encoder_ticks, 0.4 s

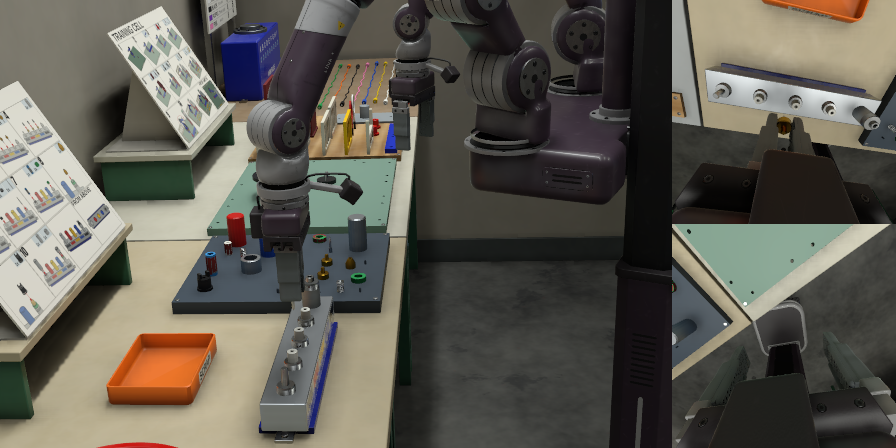R joints -20 13 25 116 0 26 20, 351 -80 155, 0 0 -100, 0 -100 0, 94. L joints 67 32 21 93 1 35 -43, 223 565 125, 0 -1 -100, 41 -91 1, 18. Torso joints 800. Base. Camera -443 1526 648, 49 -80 -35, -86 -50 -6
1818,2197,2338,3367,2049,2339,2277,94,2808,2408,2287,3109,2057,2441,1556,18,800,0,0,2048

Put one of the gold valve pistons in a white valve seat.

1819,2197,2338,3367,2049,2339,2276,94,2852,2493,2277,3027,2048,2445,1519,0,800,0,0,2048
